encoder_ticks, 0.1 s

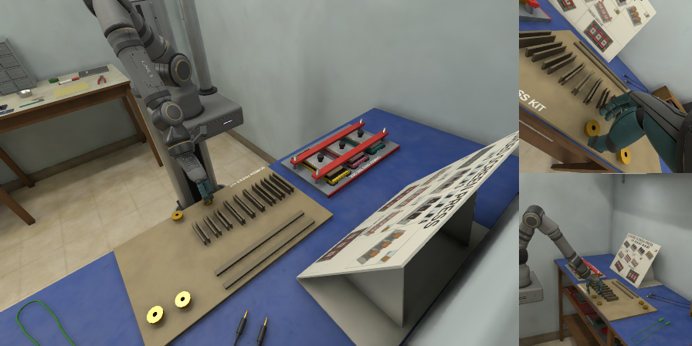R joints 65 29 43 129 -141 8 115, 448 -127 830, 0 1 -100, 99 -12 0, 38, tips 12 14 105, 20 65 106, 5 65 105. Torso joints 522. Base. Camera 941 -258 1288, -65 41 -64, 59 80 -9
2793,2383,2540,3516,438,2134,3359,38,12,14,105,20,65,106,5,65,105,522,0,0,2048

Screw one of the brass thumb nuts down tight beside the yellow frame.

2804,2449,2554,3512,411,2192,3352,39,12,13,105,20,65,106,5,65,105,522,0,0,2048
